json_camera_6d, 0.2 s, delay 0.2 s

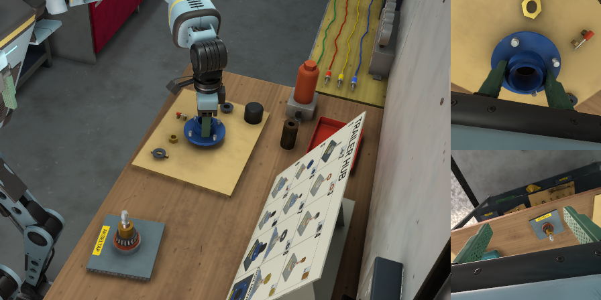R -414 -50 957, -7 71 70, 36 -63 68, 110. L -52 -67 1398, -7 71 70, -8 -70 71, 56. Base. Camera 992, 7 -71 -70
{"right": {"position": [-0.414, -0.050, 0.957], "rotation": [-0.930, -0.300, 0.212, 0.361, -0.634, 0.684], "gripper": 0.110}, "left": {"position": [-0.052, -0.067, 1.398], "rotation": [-0.995, 0.007, -0.101, -0.077, -0.703, 0.707], "gripper": 0.056}, "base": [0.000, 0.000, 0.000]}

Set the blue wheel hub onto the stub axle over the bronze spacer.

{"right": {"position": [-0.415, -0.050, 0.957], "rotation": [-0.930, -0.300, 0.213, 0.361, -0.634, 0.684], "gripper": 0.110}, "left": {"position": [-0.068, -0.071, 1.329], "rotation": [-0.995, 0.007, -0.100, -0.077, -0.702, 0.708], "gripper": 0.044}, "base": [0.000, 0.000, 0.000]}
